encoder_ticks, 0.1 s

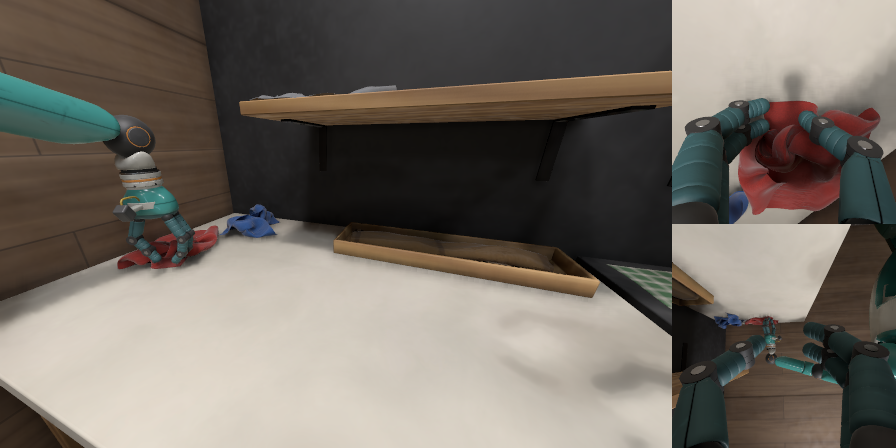R joints 38 66 -12 120 116 -71 -132, 372 -141 232, 0 82 -57, -100 0 0, 37, tips 0 -27 145, 12 27 146, -12 26 146. L joints 61 81 -66 74 95 -71 -57, 473 517 26, 2 -1 -100, -45 89 -2, 28, tips 0 23 145, 12 -22 146, -12 -22 147. Torso joints 478. Base. Head 20 20. Camera 196 32 252, 88 32 -34, 34 -94 0
2476,2803,1906,3416,3370,1245,549,37,0,-27,145,12,27,146,-12,26,146,2743,2964,1293,2891,3133,1238,1402,28,0,23,145,12,-22,146,-12,-22,147,478,0,0,2048,2276,2276

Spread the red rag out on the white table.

2477,2803,1906,3416,3370,1245,549,37,0,-27,145,12,27,146,-12,27,146,2736,2963,1292,2889,3132,1245,1400,29,0,23,145,12,-22,146,-12,-22,147,478,0,0,2048,2275,2275
